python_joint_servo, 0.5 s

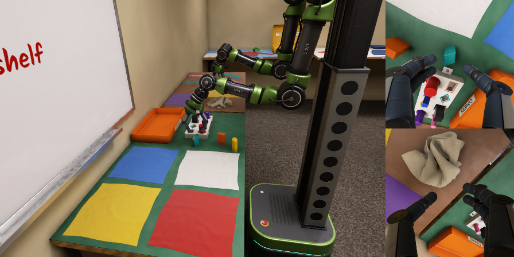R joints 11 -3 115 -21 -78 -148, 473 -341 152, -1 0 -100, -70 71 1, 43, tips 0 -30 145, 12 30 147, -12 30 147. L joints -9 0 101 -18 -66 -152, 528 181 95, 0 0 -100, 96 29 0, 45, tips 0 31 145, 12 -30 146, -12 -31 147. Torso joints 719. Base. Camera 314 1162 614, 20 -87 -46, -98 -20 -6
right.servo_j([0.200, -0.051, 2.003, -0.375, -1.366, -2.584])
right.gripper.move(0.043)
right.move_thumb(0.000, -0.030, 0.145)
right.move_index(0.012, 0.030, 0.147)
right.move_middle(-0.012, 0.030, 0.147)
left.servo_j([-0.157, 0.007, 1.769, -0.308, -1.148, -2.655])
left.gripper.move(0.045)
left.move_thumb(0.000, 0.031, 0.145)
left.move_index(0.012, -0.030, 0.146)
left.move_middle(-0.012, -0.031, 0.147)
torso.move(0.719)
base.move(0.000, 0.000, 0.000)

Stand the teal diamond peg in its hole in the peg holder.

right.move_thumb(0.000, -0.031, 0.145)
left.servo_j([-0.172, 0.010, 1.657, -0.364, -1.060, -2.555])
left.gripper.move(0.041)
left.move_thumb(0.000, 0.030, 0.146)
left.move_index(0.012, -0.029, 0.147)
left.move_middle(-0.012, -0.029, 0.147)
